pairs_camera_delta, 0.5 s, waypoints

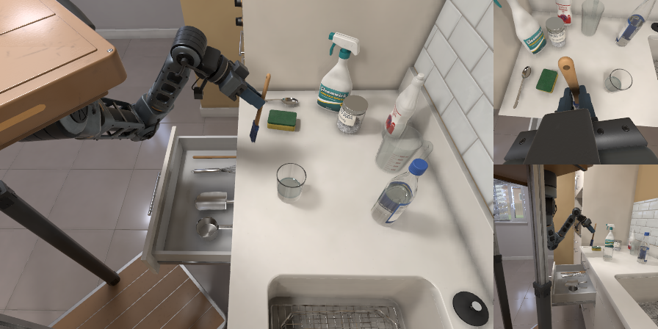R 29 -172 788, 71 40 58, 19 69 -70, 15. Camera 1051, -3 -60 -80

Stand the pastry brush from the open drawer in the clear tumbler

position x=+106 y=+115 z=-122 rotation rx=+9.1 ry=+13.4 rz=+23.6 grip=-15
